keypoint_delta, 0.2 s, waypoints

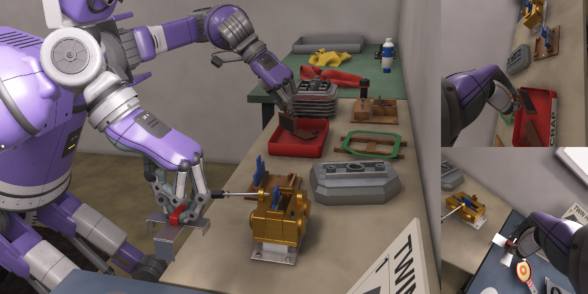R -74 282 498, 0 100 0, 95 0 -32, 7, tips 15 36 124, 23 58 125, 6 58 125, -10 43 56. L 136 315 1016, 38 90 19, -45 0 89, 9, tips 15 -30 124, 15 -63 125, 6 -45 63, -10 -43 56. Base. Camera 431, -3 37 93, 100 7 0

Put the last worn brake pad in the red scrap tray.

R500500500507499498493499502t501513496i499495498m500493496r500499501 L500500500505499492497499508t502483495i503518494m500500500r500500500 B500500500
